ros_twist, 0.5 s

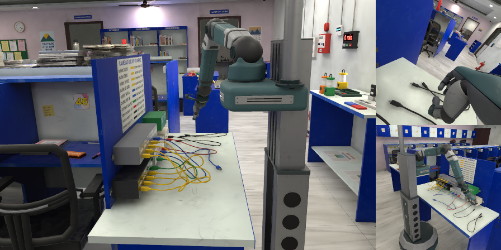R 293 -606 129, 26 0 -97, 0 -100 0, 9, tips 17 30 106, 18 64 108, 6 44 74. Base. Camera 189 1177 546, 8 -97 -24, -100 -7 -3

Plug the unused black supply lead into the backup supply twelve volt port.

twist: {linear: {x: 0.003, y: 0.000, z: -0.110}, angular: {x: 0.00, y: 0.00, z: 0.00}}
gripper: {position: 0.010}
thumb: {thumb_x: 0.000, thumb_y: 0.000, thumb_z: 0.000}
index: {index_x: 0.000, index_y: 0.000, index_z: 0.000}
middle: {middle_x: 0.000, middle_y: 0.000, middle_z: 0.000}
cmd_vel: {linear: {x: 0.000, y: 0.000}, angular: {z: 0.000}}
